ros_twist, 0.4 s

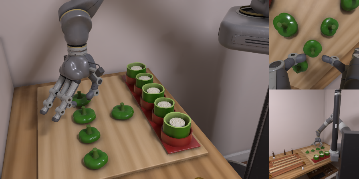R 543 399 80, 1 4 -100, 26 96 5, 46, tips 0 -36 158, 30 124 157, 0 33 160, -30 125 157. Base. Camera 62 1021 569, 36 -79 -50, -91 -41 -1

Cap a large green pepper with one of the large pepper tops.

twist: {linear: {x: -0.001, y: 0.001, z: -0.039}, angular: {x: 0.00, y: 0.00, z: 0.00}}
gripper: {position: 0.023}
thumb: {thumb_x: 0.000, thumb_y: 0.029, thumb_z: 0.000}
index: {index_x: 0.000, index_y: 0.000, index_z: 0.000}
middle: {middle_x: 0.000, middle_y: -0.032, middle_z: 0.000}
ring: {ring_x: 0.000, ring_y: 0.000, ring_z: 0.000}
cmd_vel: {linear: {x: 0.000, y: 0.000}, angular: {z: 0.000}}
